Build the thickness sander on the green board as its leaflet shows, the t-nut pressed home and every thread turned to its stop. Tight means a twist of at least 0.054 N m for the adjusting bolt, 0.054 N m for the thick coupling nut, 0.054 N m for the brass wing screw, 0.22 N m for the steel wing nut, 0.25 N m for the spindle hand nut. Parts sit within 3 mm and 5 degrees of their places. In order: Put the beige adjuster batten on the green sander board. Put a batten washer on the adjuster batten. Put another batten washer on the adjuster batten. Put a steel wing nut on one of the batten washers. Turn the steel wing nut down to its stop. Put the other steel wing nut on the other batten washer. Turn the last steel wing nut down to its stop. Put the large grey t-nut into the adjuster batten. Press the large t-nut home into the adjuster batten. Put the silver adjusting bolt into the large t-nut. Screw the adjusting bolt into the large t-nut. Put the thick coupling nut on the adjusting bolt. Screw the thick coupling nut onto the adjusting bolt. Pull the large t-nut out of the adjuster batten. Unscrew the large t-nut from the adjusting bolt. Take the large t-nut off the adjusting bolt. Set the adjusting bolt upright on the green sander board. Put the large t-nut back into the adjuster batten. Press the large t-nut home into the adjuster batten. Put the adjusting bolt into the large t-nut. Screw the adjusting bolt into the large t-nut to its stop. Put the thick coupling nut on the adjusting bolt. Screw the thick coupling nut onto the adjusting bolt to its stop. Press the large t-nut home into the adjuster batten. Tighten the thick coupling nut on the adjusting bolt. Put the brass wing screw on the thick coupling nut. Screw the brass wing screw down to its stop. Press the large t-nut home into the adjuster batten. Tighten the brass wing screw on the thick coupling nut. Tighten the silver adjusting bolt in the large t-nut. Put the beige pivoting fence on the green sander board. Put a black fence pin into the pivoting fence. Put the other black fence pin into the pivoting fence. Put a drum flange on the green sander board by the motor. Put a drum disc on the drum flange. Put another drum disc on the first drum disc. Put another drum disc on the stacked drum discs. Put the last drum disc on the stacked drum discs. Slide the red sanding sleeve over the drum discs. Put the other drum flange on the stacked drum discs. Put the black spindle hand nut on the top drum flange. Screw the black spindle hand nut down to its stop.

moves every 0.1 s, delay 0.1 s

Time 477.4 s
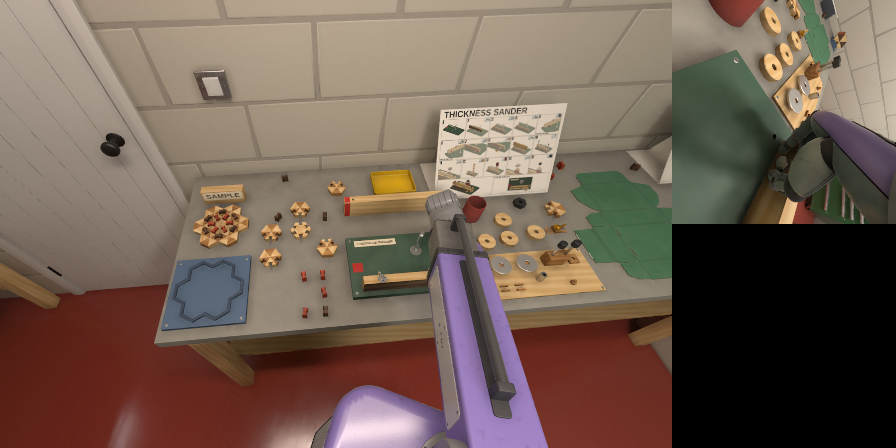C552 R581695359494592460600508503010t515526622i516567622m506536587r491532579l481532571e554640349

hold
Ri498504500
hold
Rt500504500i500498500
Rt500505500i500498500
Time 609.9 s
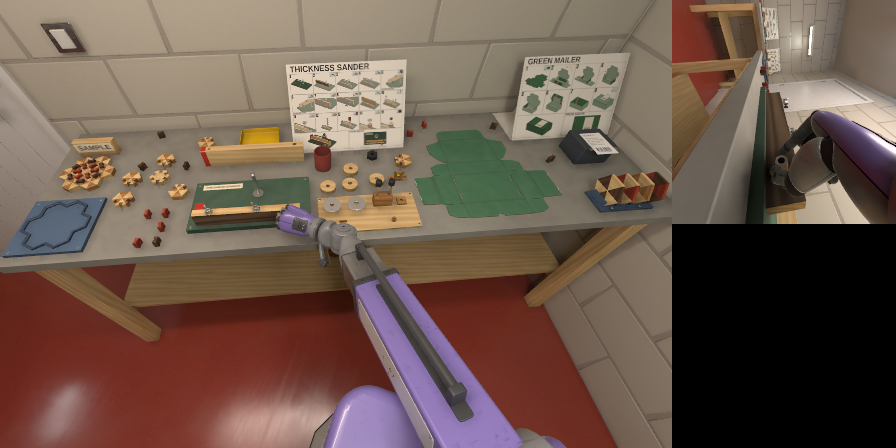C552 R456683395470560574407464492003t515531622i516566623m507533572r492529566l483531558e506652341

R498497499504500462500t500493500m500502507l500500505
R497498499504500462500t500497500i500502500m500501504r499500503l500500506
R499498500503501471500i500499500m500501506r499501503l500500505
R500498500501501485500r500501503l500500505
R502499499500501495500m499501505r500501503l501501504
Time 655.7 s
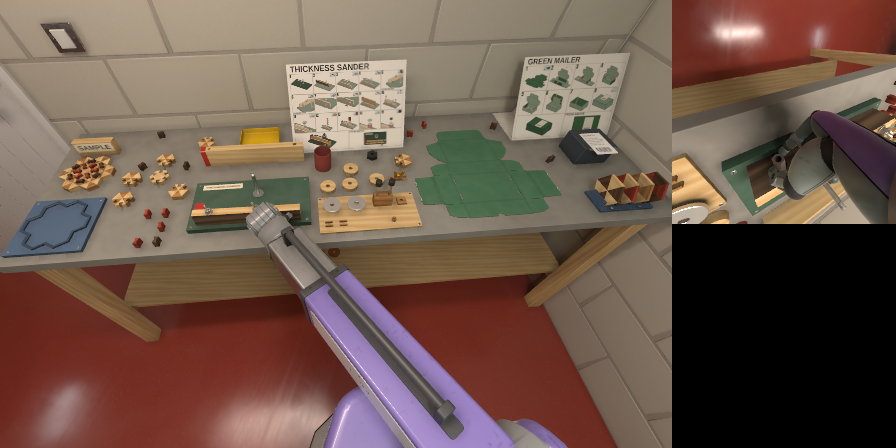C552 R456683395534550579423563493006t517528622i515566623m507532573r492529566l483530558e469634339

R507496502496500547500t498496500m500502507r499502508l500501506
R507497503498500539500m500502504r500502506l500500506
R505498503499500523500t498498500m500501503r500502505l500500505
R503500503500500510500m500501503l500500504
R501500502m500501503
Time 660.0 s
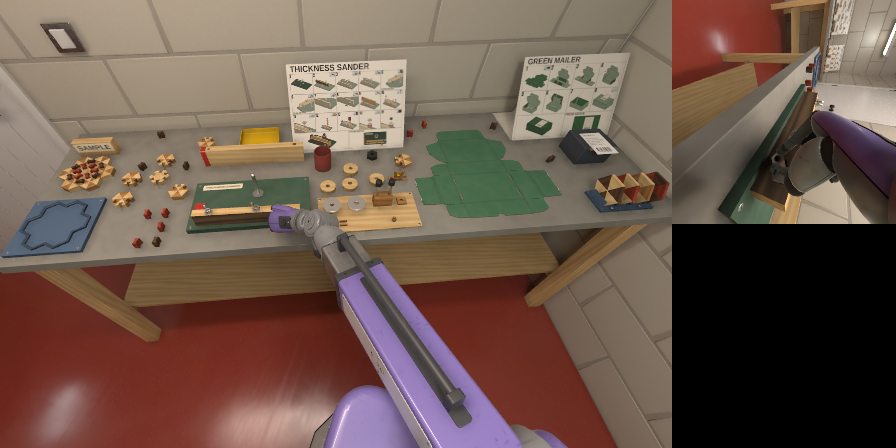C552 R457682395497564577400505492000t516535621i520561622m507533570r492529564l483531556e496640339

Rt507532482i505465483
Ri507466484
Rt507531483i506468485
Rt507530484i506469486
R501499498500500499500t507529485i506470487
R499500497501499488500t507531483i506468485
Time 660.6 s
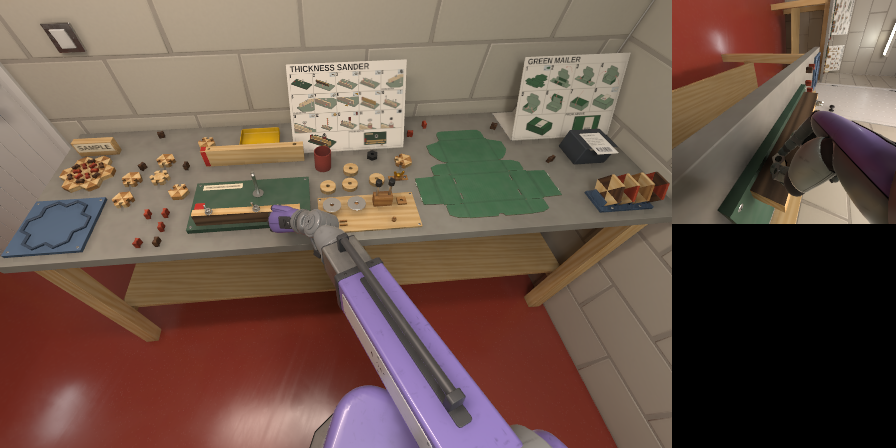C552 R457682395497564577400505492000t516535621i516561622m507533570r492529564l483531556e496640339

R497500496502499473500t507532482i507467484
R496500495503500463500
R496501496504501458500
R496501496504501457500
R497501496504501457500
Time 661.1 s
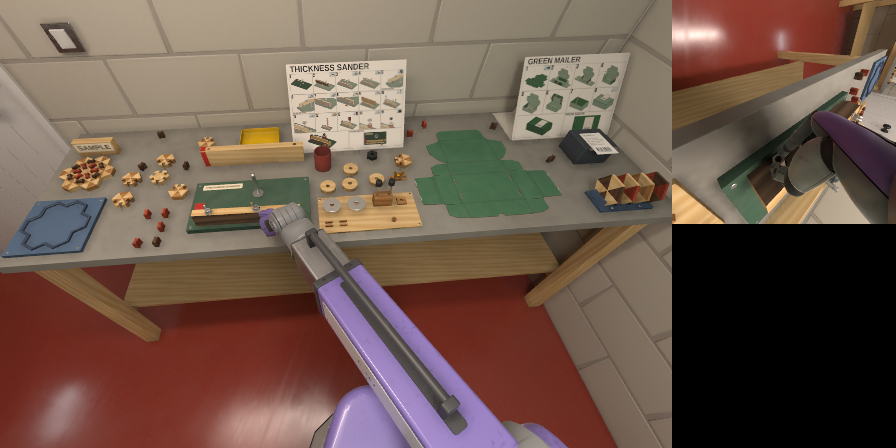C552 R456683395527554580416554492000t517535622i516560622m507533570r492529564l483531556e481635338

R498501496504501460500
R499501496504501465500
R499501497503501475500
hold
hold
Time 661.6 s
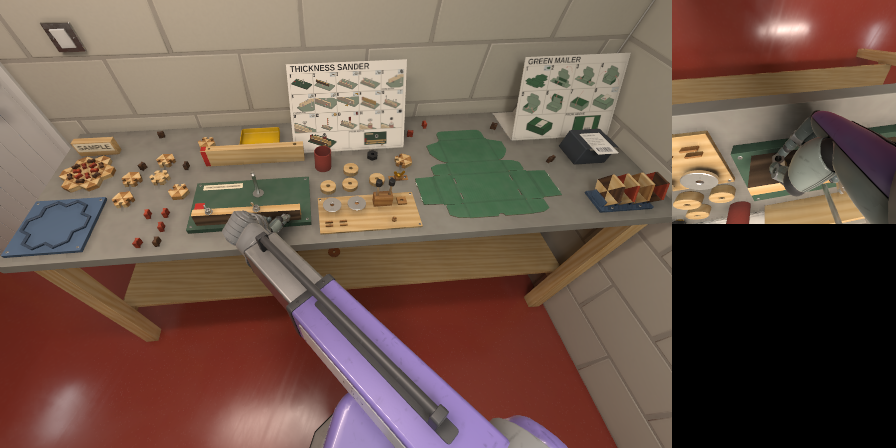C552 R456683395551526582459591497000t518535622i516560622m507533570r492529564l483531556e457638338

Rt506531483i507469486
R501498498t503516494i503484495r500500499
R501498500t500499500i500501500r500501500l499500500
Rr499500500l499500500
R501499499500500503500r499500500l501500500
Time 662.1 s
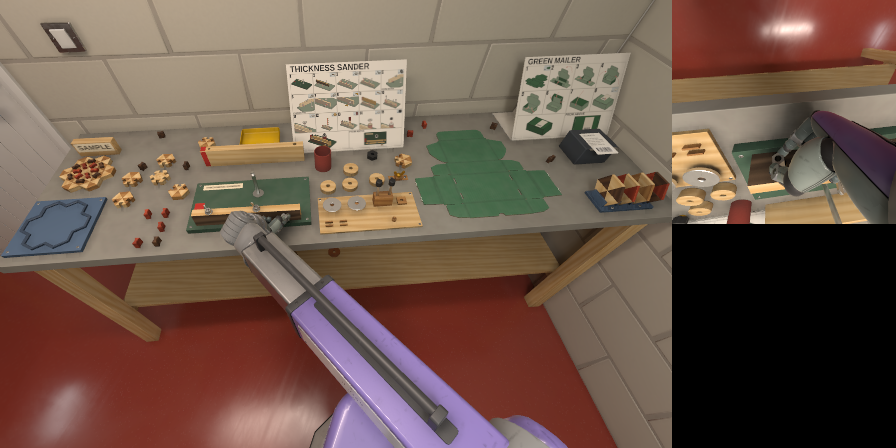C552 R456683395552526581459591497000t517533622i516562622m507533570r492529564l482531556e455639339

R502497500498500520500t500500499i500499500r500499500l501500500
R503496500496500538500t500499500i500501500
R506495500495500550500t500495499i500505500m500500502r500500501l500500502
R506495501495500551500t499491500i499510500m500500506r500500504l500500508
R507495501496500548500t498493500m500500509r500502509l500499508
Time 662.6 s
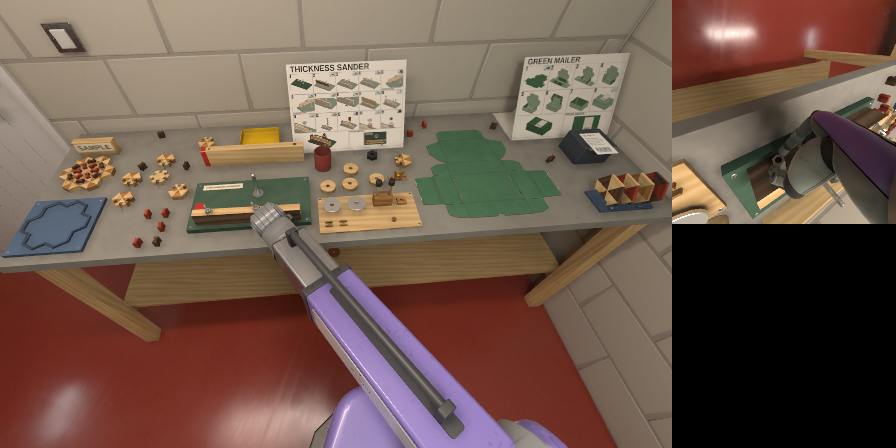C552 R456683395531552579420559493004t517530621i516565622m507533571r492529565l482531557e471634339

R506496502497500544500t498496501i499505501m500502507l500500506
R507498501497500542500m500501505r500501505l500501507
R507499502497500540500t499500500i500499500r499501505l500502507
R506500502497500539500t500501500i500498500m499501503r499501503l500501502
R505501502497500541500i500498500m499501503r500501502l500501502
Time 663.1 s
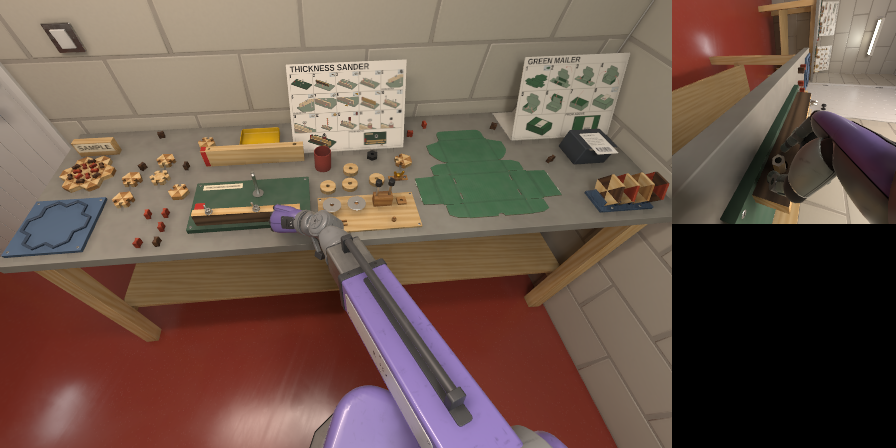C552 R457683395487565575401490492013t515524622i515572623m507534581r491531576l482532568e499642339

R506501502497500545500m500501503l500501502
R507501502497500545500m500501503r500500501
R506501502497500542500m500501503
R504501502498501531500m500501503
R503501502500501516500
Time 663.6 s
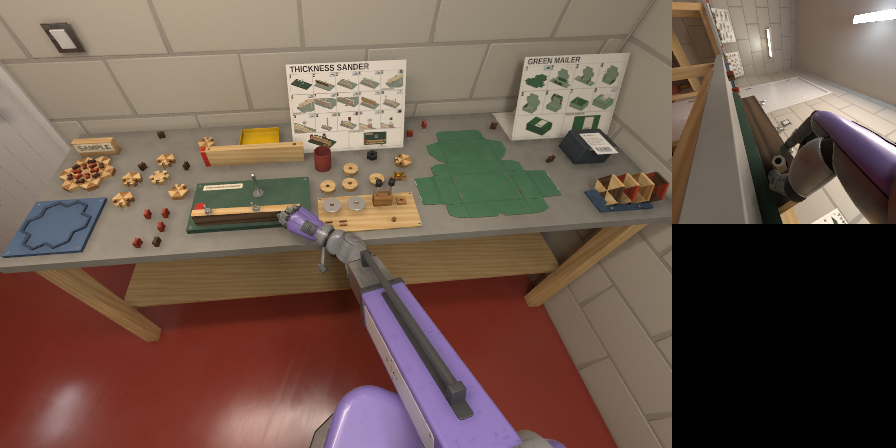C552 R457682395446545572432427495012t515526622i515570623m506536585r491531578l482533570e511665342

hold
Rt500497501
R500500501500500501500
hold
Rt500496501
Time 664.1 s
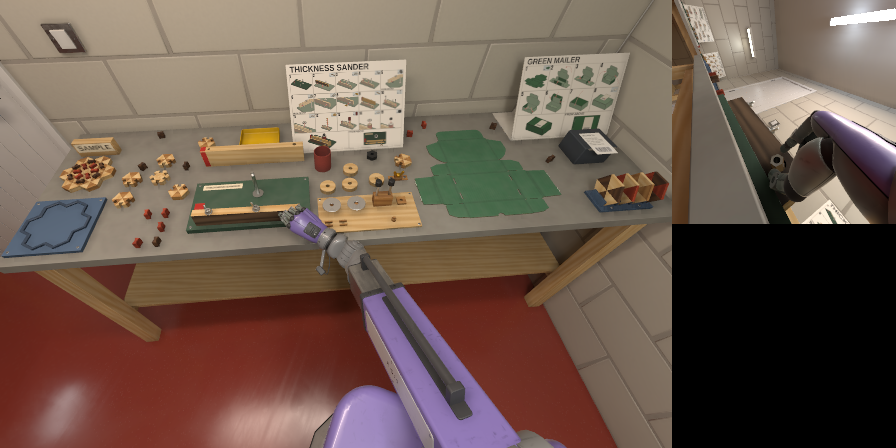C552 R457682396443540572439421495011t515527622i515570623m507536587r491531578l482533570e512671342

Rt500500501i500495499
Rt500504500i501492499
R500501501i501494499
Rt500505500i500499500
Rt499504500
Rt499504500
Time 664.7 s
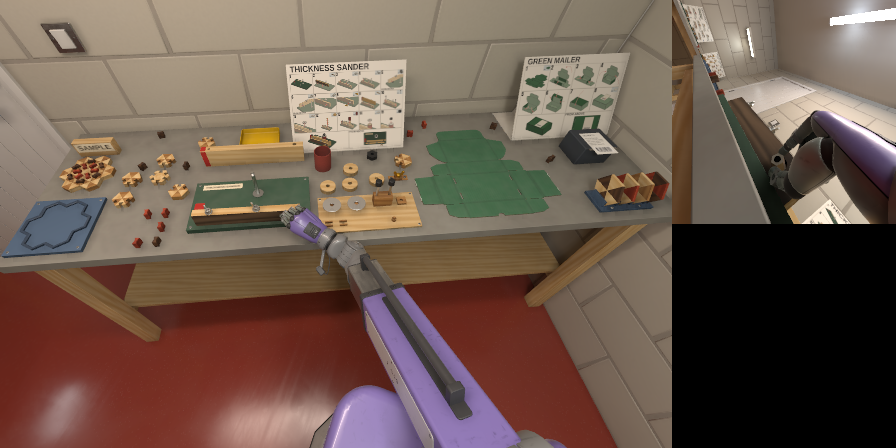C552 R457683396443540572439421495005t516530622i516564622m507536587r491531578l482533570e512671342

R500499500
R500499498500500498500i500499500
R500499495501500493500
R499498495502499479500t499500500i500498500
R497496496503499465500t500501500i500499500
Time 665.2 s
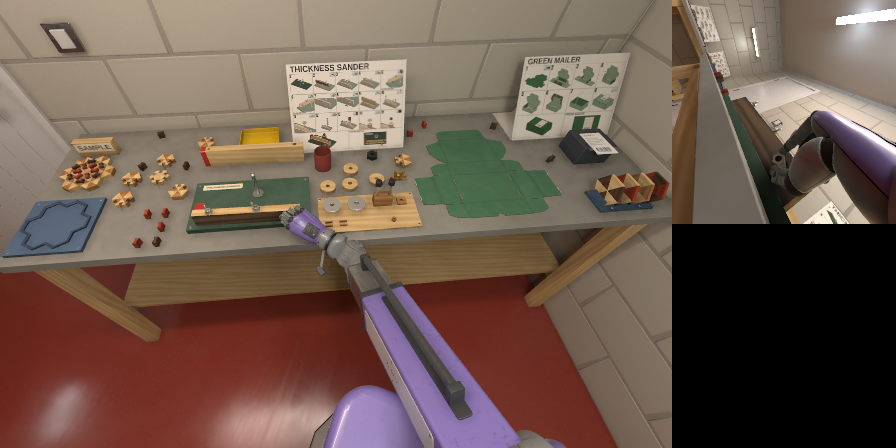C552 R457683394446543572434425495002t515533622i515565623m507536587r491531578l482533570e511670341

R497496498504500457500t502514495i502487497m500500498r500500498l501499499
R498496498504500457500t503527488i504475492m500498496r500499496l501499497
R498497499504500459500t504530485i505470489m500498496r500499496l502499496
R497497499504500461500t504526487i505473490m500498496r500499496l502499496
R497498499504500462500t504523490i504476492m500498496r500499496l502500496
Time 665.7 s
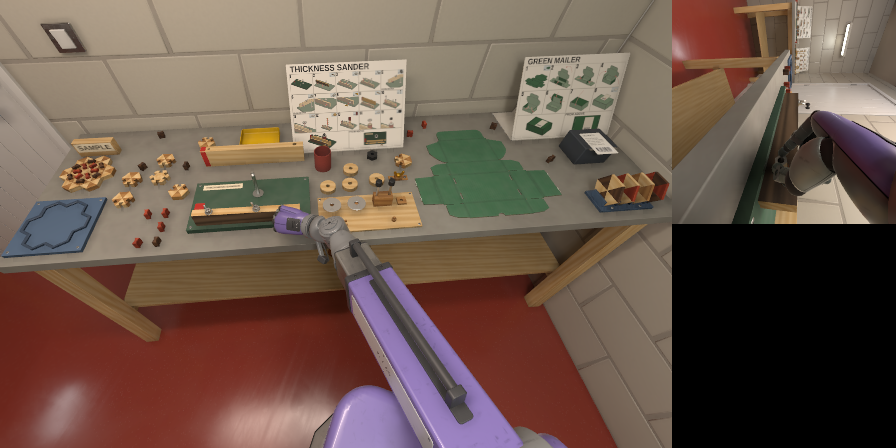C552 R457683394484564575401486491000t514536621i516562622m507534583r491530575l483531566e503647339

R497498499504500461500t504518493i503481494m500498496r500499496l501499496
R496500500503501459500t503512496i500494498m500499496r500499496l501499496
R496502499504501456500t502507498i498499500m500499496r500499496l500499496
R496503500504501452500t501505498i498502500m500499496r500499496
R497503500505501451500t501504499i499504501m500499496r500499496l500501499
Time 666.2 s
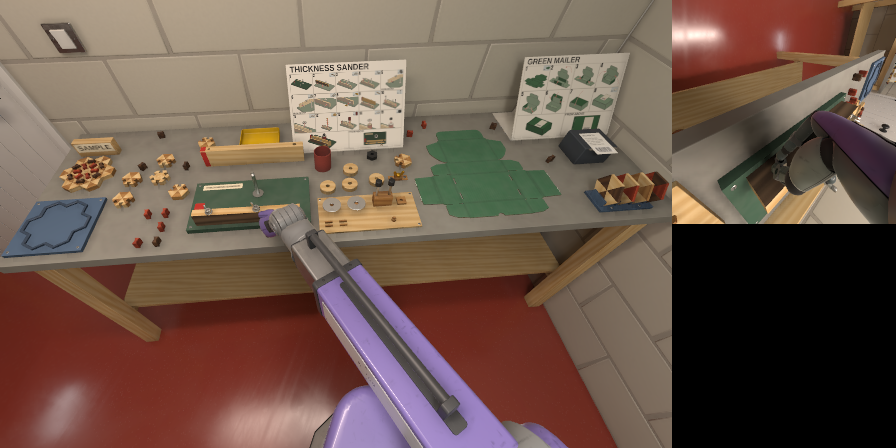C552 R456683394527554580416554492000t515536621i517556621m507532577r492529570l484530560e481634338

R497503501505501455500t499502499i499505501m500501498r500500497l500501501
R498502501503501465500m500501501r500501499l500501503
R500502501501501481500t499500500i499505501m500502504r500501502l500501505
R501502502500501493500m500501505r500501503l500500506
Rt500499500i499504501m500501505r500501503l500500505
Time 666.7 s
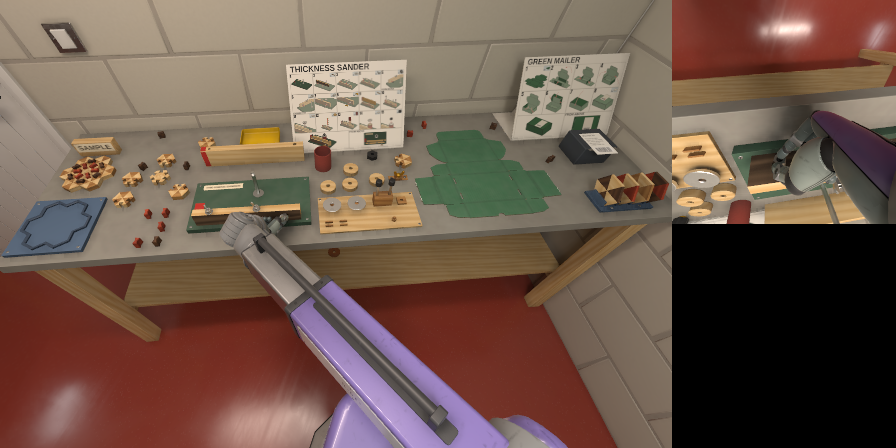C552 R456682394552526582459591497000t515537621i517559622m507533577r492529570l483531562e456638338

Ri499504501m500501504r500501503l500500504
R503501502m500501503l500501504
Ri499505501m500501503r499500502
hold
R502502504t500498501i499505501m500501502r500500501l500501502
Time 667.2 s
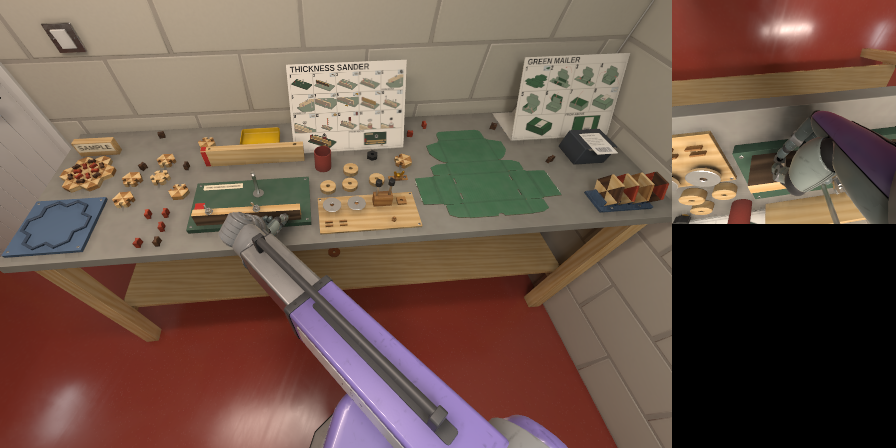C552 R455682394552526581459591497000t515536621i517559622m507535583r491530575l482531567e455638338

R502502505t500494501i499507501m500501502r500501501l500501502
R502502505t500491500i498509501m500501503r500501502l500501502
R503502505500500501500t500492500i498510501l500501502
R504501505498500516500i497512501l500500502
R505499506496500535500i497513501
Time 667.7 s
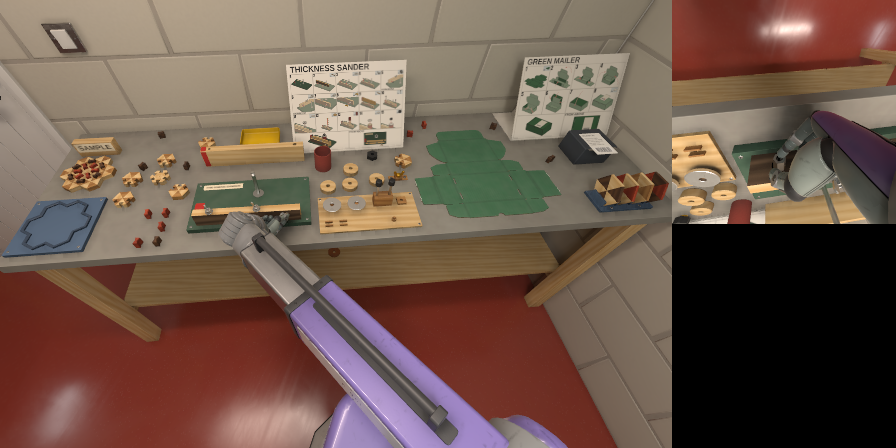C552 R455682394552527581458590497005t515527622i517560622m507536586r491531578l482533569e455638338

R507498506495499548500i497515501
R508498504495499552500i499506500
R508497500496500550500i500499500
R508498500496500545500i501496500
R507500501496500542500
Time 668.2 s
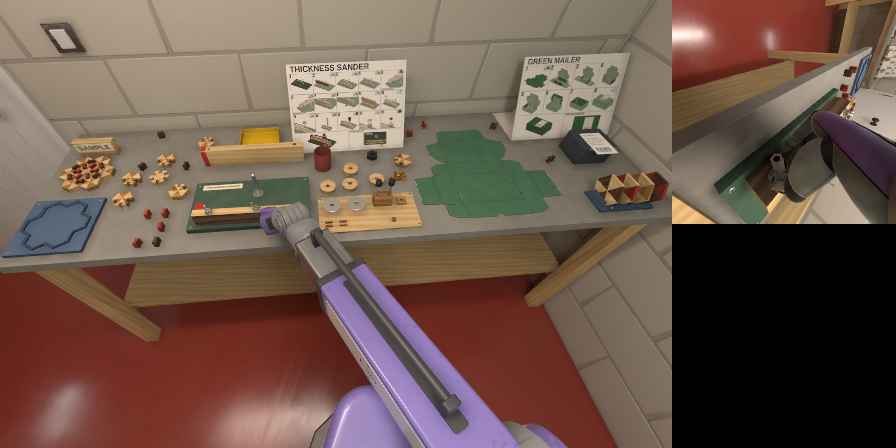C552 R456682395515561578406533492013t515526622i514572623m507536587r491531578l482532570e483635339

R507500501496499540500
R507501501497500539500
R506501501497500541500
R506502501497500545500
R506502502497500546500
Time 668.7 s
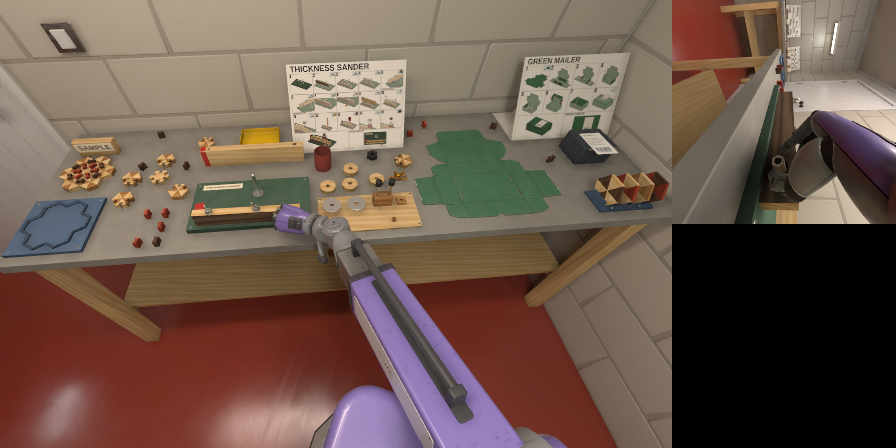C552 R456682395471561574406465493012t515526622i515569623m507536587r491531578l482532570e504649340

R506502502497500543500
R506501502498500535500
R505501501500501520500
hold
R501500501
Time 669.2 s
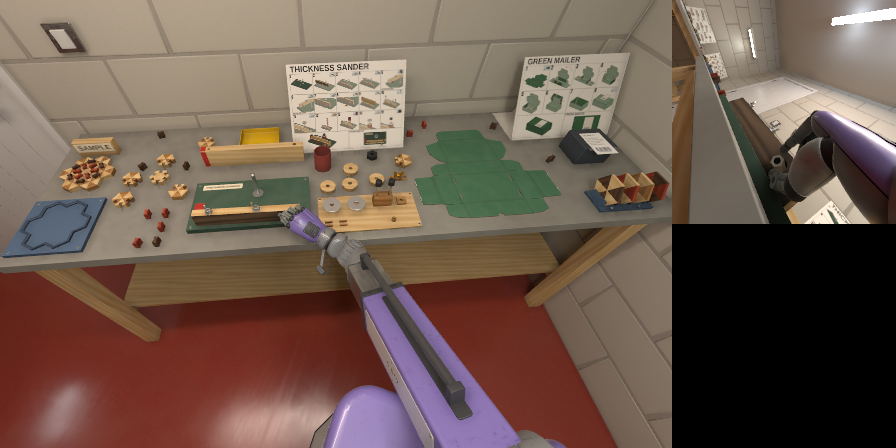C552 R457682396443540572438422495010t515527622i515569623m507536587r491531578l482532570e512671342

hold
Ri500497500
R501500501500500501500t500503500i500493499
hold
Rt500503500
Rt499503500i500499500
Rt499503500i500501500
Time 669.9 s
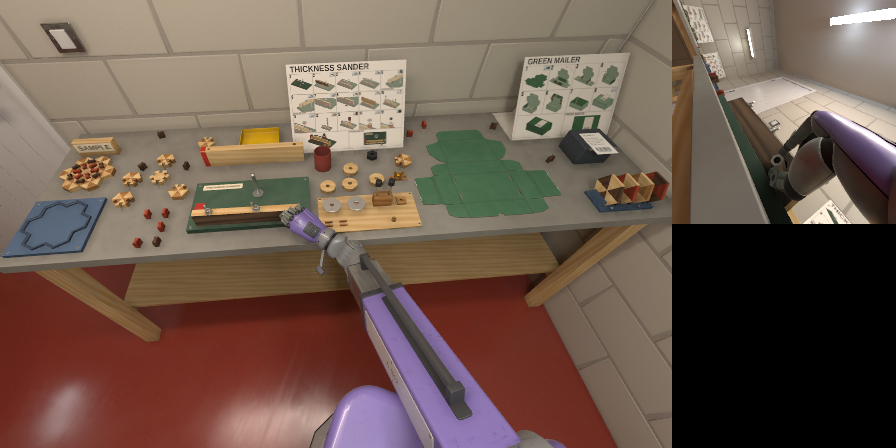C552 R457682396443540572439421495005t516529622i516563622m507536587r491531578l482532570e511671342

Rt499504500i500501500
R502499498501500499500i500498500
R502499495501500496500t501517494i503484496m500499497r500499497l501500498
R500498495502500482500t503528487i505471490m500498496r500499496l502499496
R497498496503500466500t503522490i504477492m500498496r500499496
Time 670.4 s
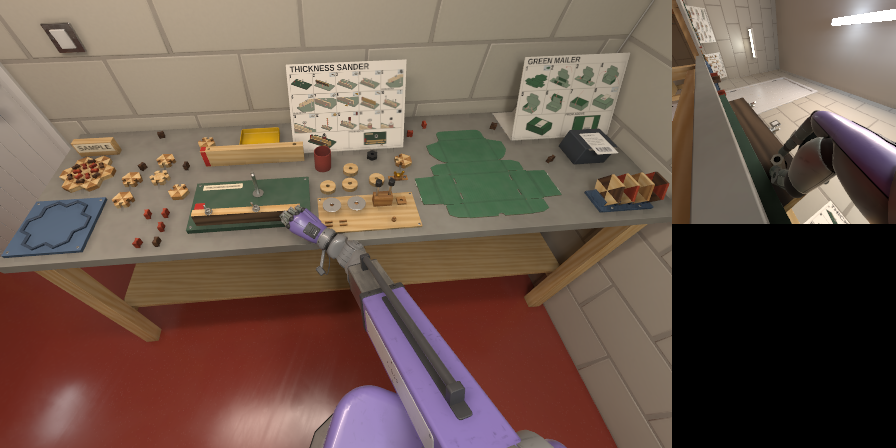C552 R457682395444541572437423495001t515533622i516562622m507536586r491531578l482532570e512670341

R496497497504500458500t504516494i503481494m500498496r500499496l502500496
R497498497504500457500t504513496i502484495m500498496r500499496l501500496
R496499498503499458500t504510497i501486496m500499496r500499496l501499496
R496500498503500460500t504508498i501489497m500499496r500499496l501499496
R496500498504500462500t505507498i501492498m500499496r500499496l501500496
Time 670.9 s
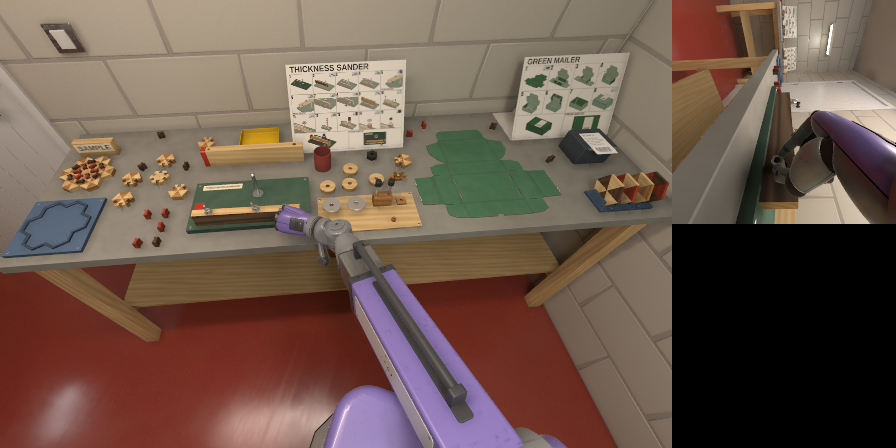C552 R456682394478563575403477491000t513535621i516561622m507533580r492530572l483531563e504647339

R496500498504500461500t505505499i501494499m500499496r500499496
R497501499503500459500i501495499m500500497r500500496
R497501499503501456500t503507498i501493499
R497502499504501453500t502506498i501494499m500501498l500500501
R497503500505501450500t501504499i500496499m500501500l500500503
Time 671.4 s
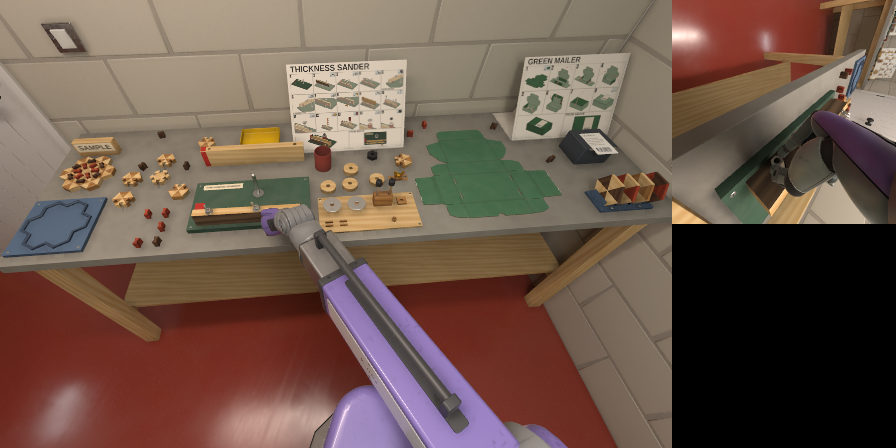C552 R456683394521558579411544491000t516533622i516561622m507532574r492529567l484531558e482635338

R498502500505501454500t500503499i500497499m500501503r500501501l500500504
R499501499504501463500t500502499i500498499m500501505r500501502l500500505
R500500499502501478500i500499500m500501505r500501503l500501505
Rt500502499m500501505r499500503l500501505
R501500499500500498500m500501504r499500503l500501504
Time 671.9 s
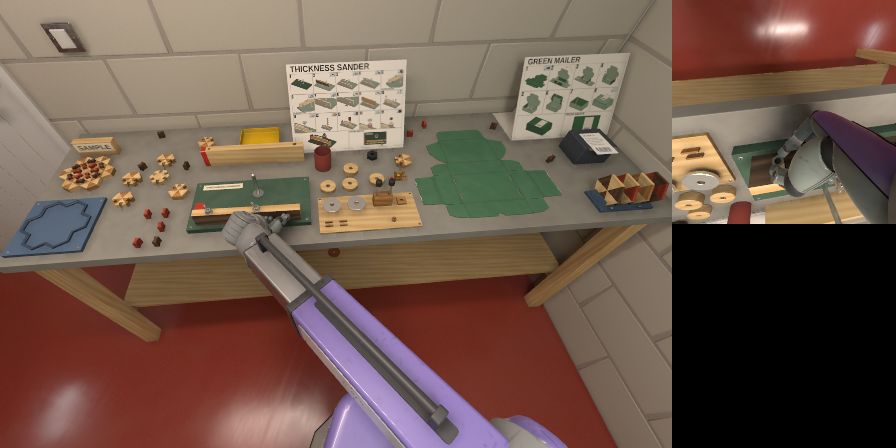C552 R456682394551527581458591497000t516532622i516561622m507534578r492530570l483531562e456638338

Rt500505499i501495499m500500502r500500501
Rm500500499r500500498l501500500
hold
Rm500500498l501500499
R501499501t500502499i500498499m500500499r500500499
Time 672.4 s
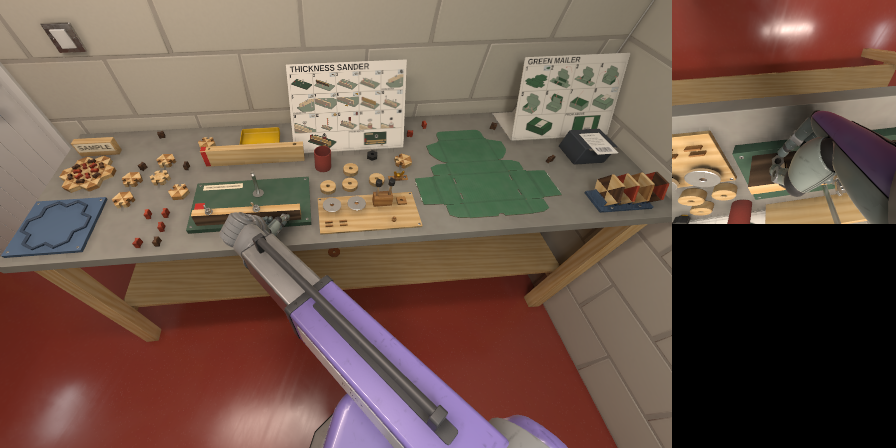C552 R456683394552526581459591497000t516533622i516561622m507534580r492530572l483531564e455639338

R501500503t500499500i499500500m500500501r500500501l500500501
R501500503i500501500
Rt500499500
R501498500499500513500t500499500i500501500
R503496500497500532500t500498500i500501500
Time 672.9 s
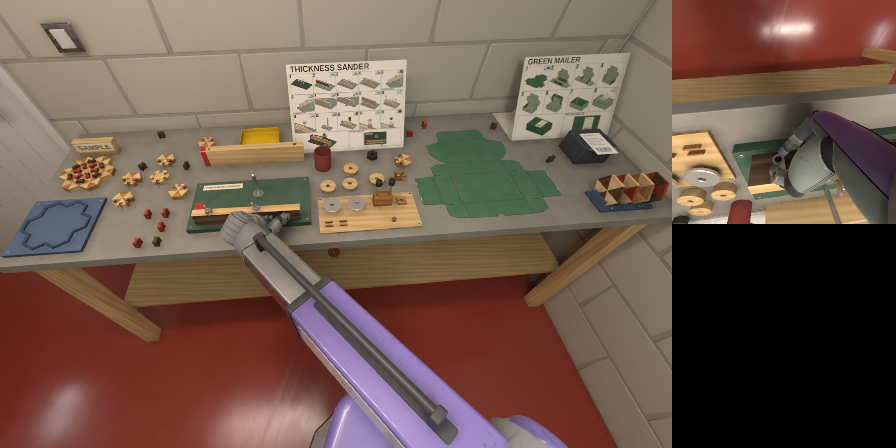C552 R456683395552526581459591497002t516532622i516563622m507534581r492530574l482531565e455639339

R505495500495500546500t500495500i500505500m500500501l500500501
R506495500495500552500t500495500m500501503r500501502l500501502
R506495501495499550500t499496500i499504500m500502504r500501503l500500504
R507496501496500546500m500501503l500501504
R507497502497500542500m500501503r500500502l500501503
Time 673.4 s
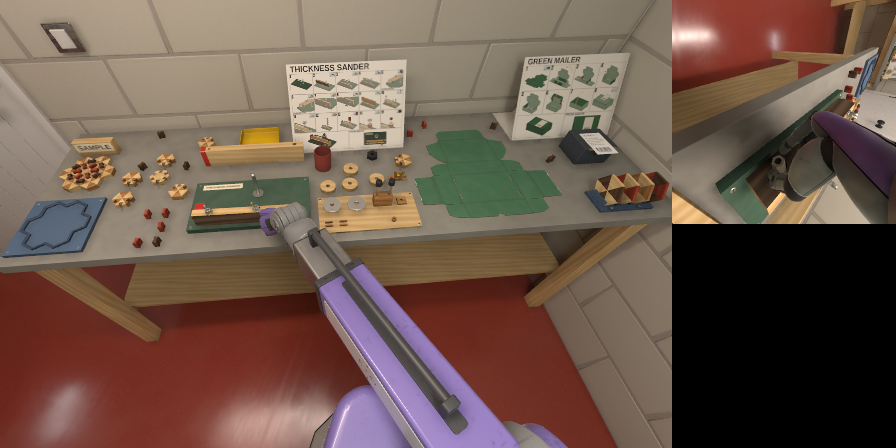C552 R456683395517561578407536492010t515526622i515568623m507535584r492531576l482531568e482635339

R507499502497500541500l500501502
R506500501497500540500
R506500501497500540500l500500501
R506500501497500543500
R506500502497500546500
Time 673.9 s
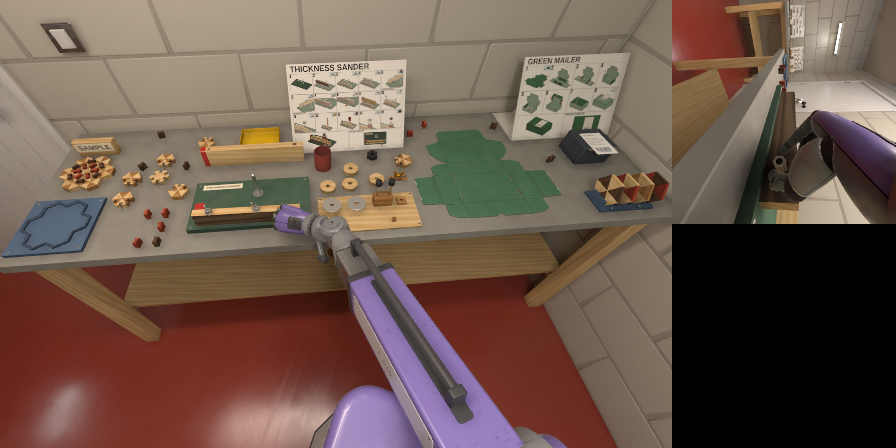C552 R457683395473562574405468492011t515526622i515569623m507536586r492531578l482532570e504648340

R505501502497500544500
R505501502498501537500
R504501501499501523500
R502501501
R500500501
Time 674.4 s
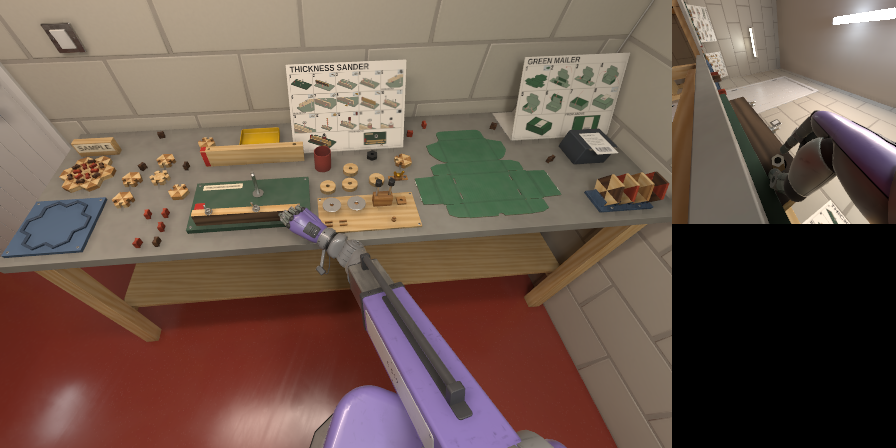C552 R457682396444540572438422495010t515527622i515569623m507536586r492531578l482532570e512670342

hold
Ri500502500
Rt500502500i500499500
R500500501500500501500t500504500i501496500
Ri501492499
Rt499503500i500498500
Rt499503500i500499500
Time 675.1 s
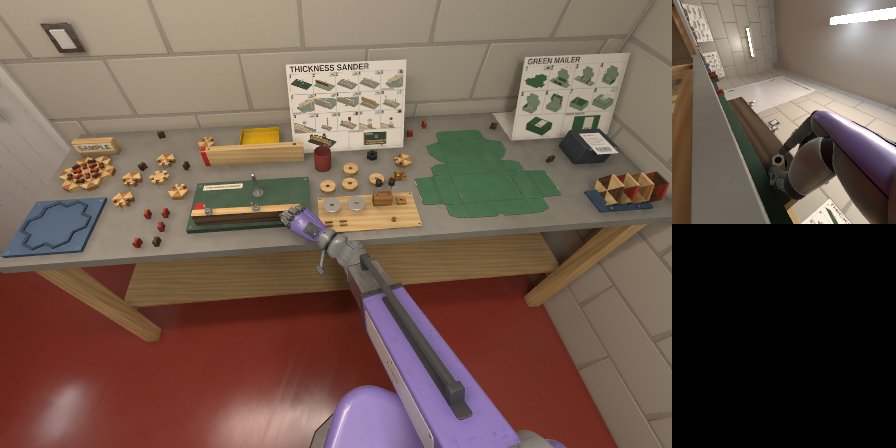C552 R457683396443540572439421495005t516530622i516564622m507536586r492531578l482532570e511671342

Rt499503500i500501500
R500499498501499499500t499504500i500499500
R501499496501499497500
R499498495501500485500t499502500
R498497496502500469500i500498500
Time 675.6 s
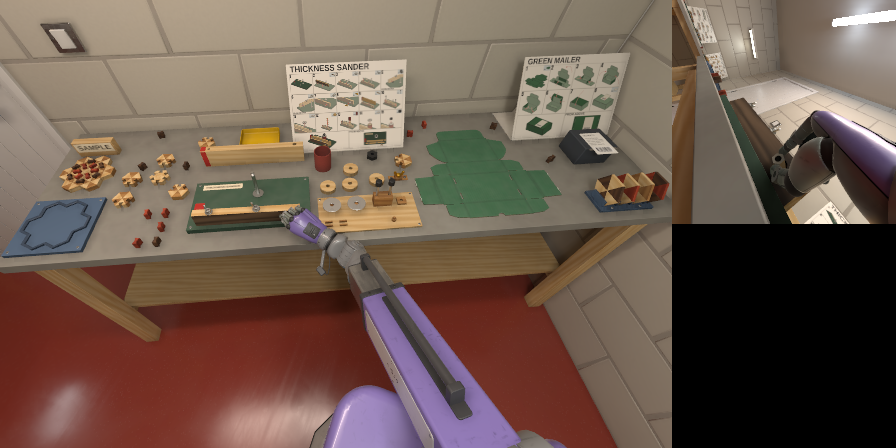C552 R457683395444541572436423494002t515533622i515564623m507536586r492531578l482532570e512671342

R497496497504500459500t501508498i501493499
R498496498504500457500t502521491i503480494m500499496r500499496l501500497
R497496498504500458500t504530485i505471489m500498496l502499496
R497497499504500460500t503523489i504477492m500498496r500499496
R497497499504500462500t503519492i503481494m500498496r500499496l502500496
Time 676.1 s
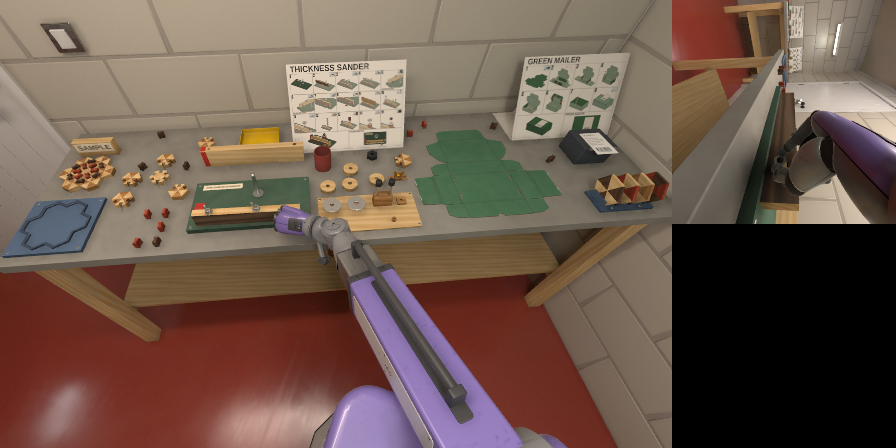C552 R457683394481563575402481491000t515536621i516562622m507535583r492530575l483531567e504649339

R496498498503500462500t503516493i503483495m500498496r500499496l501499496
R496499498503500459500t502515494i502485496m500499496r500499496l501499496
R496501499503500457500t502513495i502487497m500499496r500499496l501499496
R496502499504501453500t501512495i501488497m500499496r500499496
R496503498505501451500t501509497i501491498m500499496r500499496l500500497
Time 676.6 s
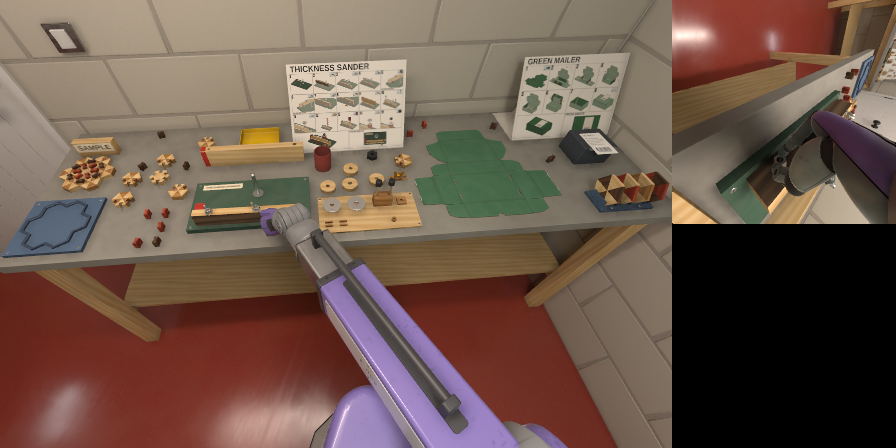C552 R456682394524556579413549492000t515535621i516562622m507533577r492529570l484530561e483635338

R497502498505501453500t501507498i501495499m500499496r500499496
R498502498504501460500t501505499i500497500m500500497r500500497l500501499
R500502498502501474500t501503499i500499500m500501499r499501499l500501501
Rt501502499i499500500m500501502r499502500l500501504
Rm500501505r499501502l500500505
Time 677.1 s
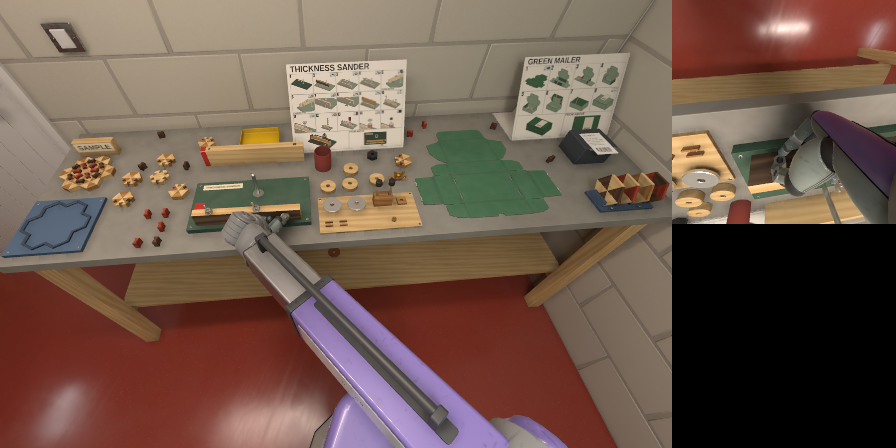C552 R456682394551526582459591497000t515534622i516563622m507532573r492528567l483531558e456638338

R501500499t501505498i501496499m500501505r500501502l500500505
Rt501509497i501491498m500501502r500501500l501500502
Rt502515495i503484496m500500498r500500497l501500500
Rt503524489i504474491l501500498
Rt501514495i502485496m500500499r500500498l500500499
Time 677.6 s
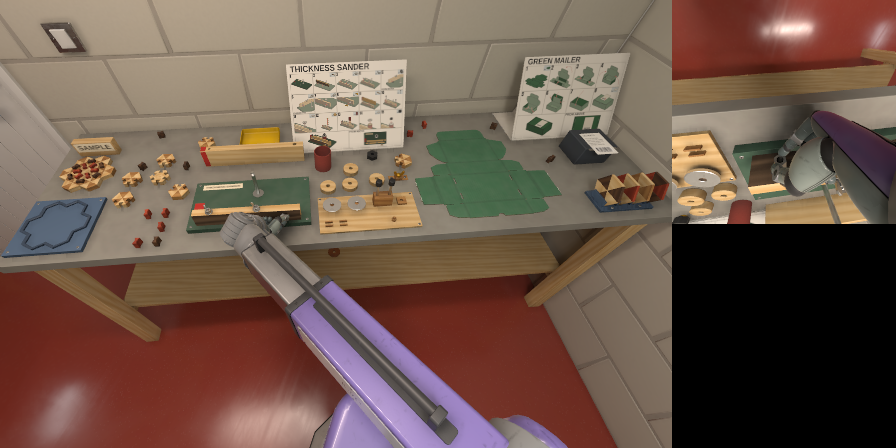C552 R456683394552526581459591497000t516535621i516562622m507533576r492530569l483531561e455639338

R501500500t500501500i499500500m500500502r500500501l500500501
Rt500498500i497502500l500500502
hold
R501498501499500509500t500498500i499501500
R502496501497500528500i499501500
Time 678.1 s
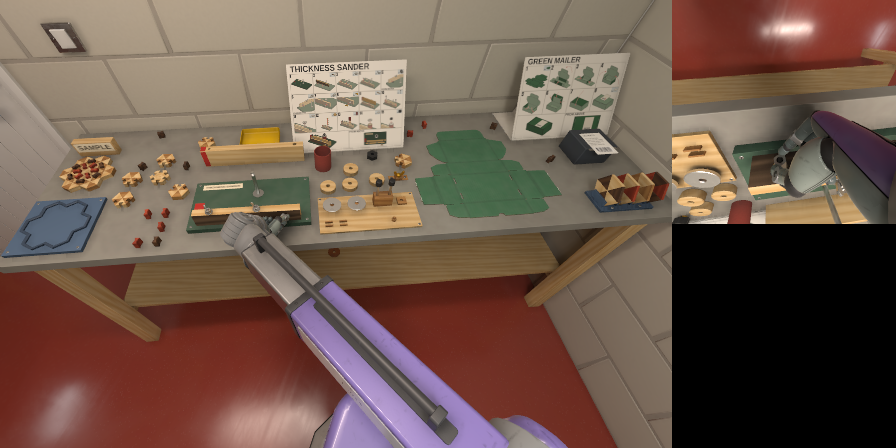C552 R456683394552527581459591497000t515533621i516564623m507533577r492529570l482531562e455639338

R505495501495500544500t500495500i499505500
R507495501495500551500t500491500i499507500m500501504r500501503l500500504
R506495502496500551500i500507500m500501503r499502504l500500505
R506496502496500546500i500504500m500501503r499502504
R507497502497500543500i500501500m500501503r500501503l501501504
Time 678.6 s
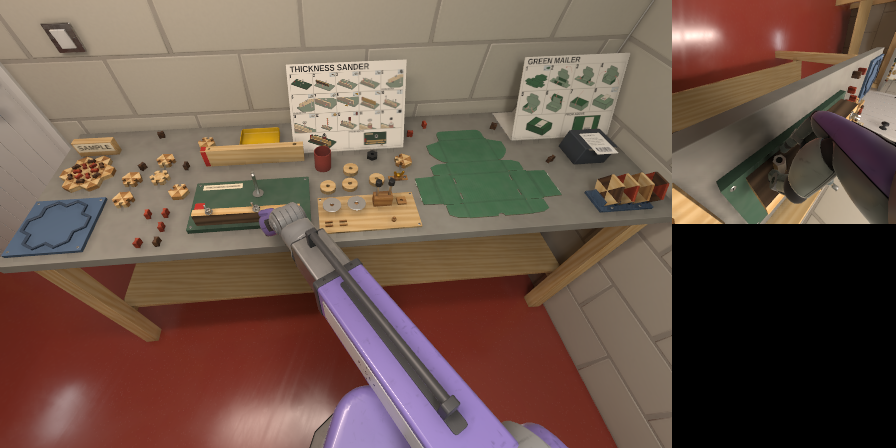C552 R456683395519560578408539492013t515525621i515571623m507534580r492531573l482530565e481635339

R507498502497500541500r500500502
R506499502497500539500m499501503r500500502l500501502
R506500502497500540500t500499501m499501503r500500502l500501502
R505501502497500543500m500501503l500501502
R506501502497500546500l500501502
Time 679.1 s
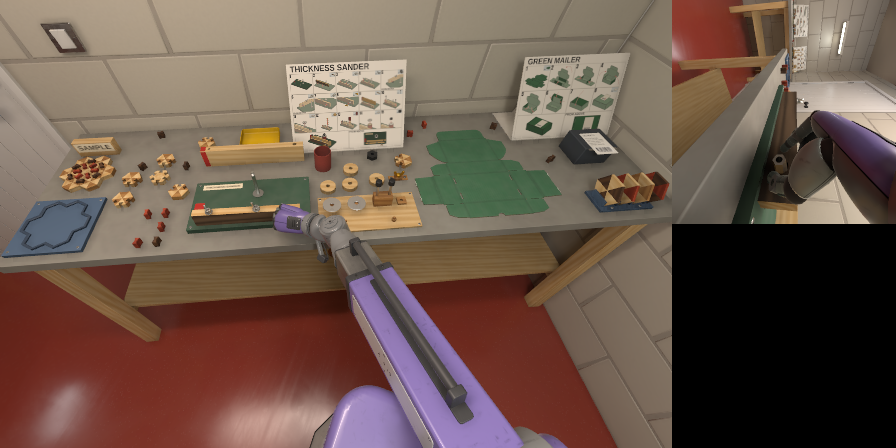C552 R457683395475562574405471492015t515523622i515572623m506535585r492532577l482531569e503647340

R506501502497500544500
R506501502498500539500
R503501502499500525500
R502502502500501512500
Rt501497500
